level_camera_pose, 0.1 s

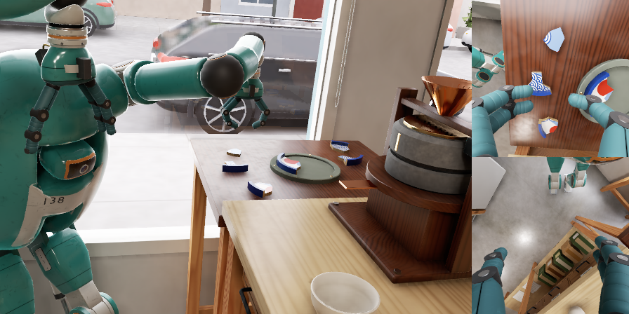R -252 266 739, 0 100 0, 57 0 82, 126, tips 0 -75 146, 12 74 147, -12 74 147. L 58 398 1276, 0 100 -1, 96 0 28, 46, tips 0 33 132, 12 -30 130, -12 -30 130. Base. Camera 513, 3 36 93, 100 -9 0
R437567435500600500557500582126t500500500i500500500m500500500 L514600569500600499596500528046t500500500i500500500m500500500 B500500500

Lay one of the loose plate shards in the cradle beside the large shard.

L513604578501600500583499556047t500500497i500499500m500499500
